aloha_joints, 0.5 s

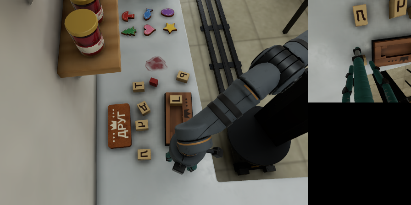R joints 37 -46 78 36 -22 78 -21, 694 -7 46, 0 0 -100, 16 -99 0, 69. Torso joints 953. Base. Camera 824 82 839, -16 -38 -91, -90 44 -2
[0.640, -0.811, 1.366, 0.626, -0.387, 1.358, -0.372, 0.54, 0.953, 0.000, 0.000, 0.000]

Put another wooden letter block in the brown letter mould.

[0.653, -0.822, 1.405, 0.619, -0.363, 1.308, -0.356, 0.34, 0.953, 0.000, 0.000, 0.000]
